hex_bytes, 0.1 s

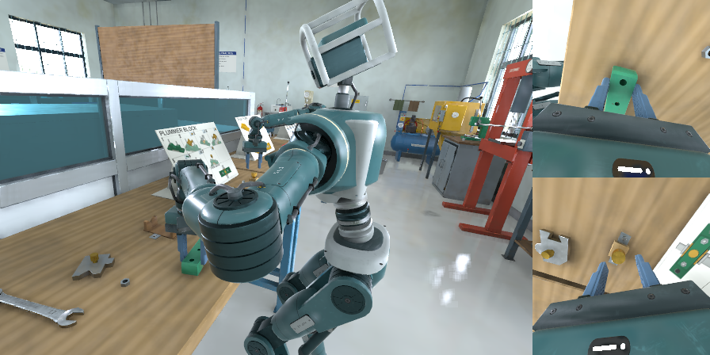R -41 333 1203, 0 100 0, -95 0 -30, 49. L -149 380 517, 1 100 -2, -99 2 14, 40. Base. Camera 412, 2 31 95, 100 -6 0

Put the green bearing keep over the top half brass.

8008008008008008008DD7FD801714800800800BA3800800800
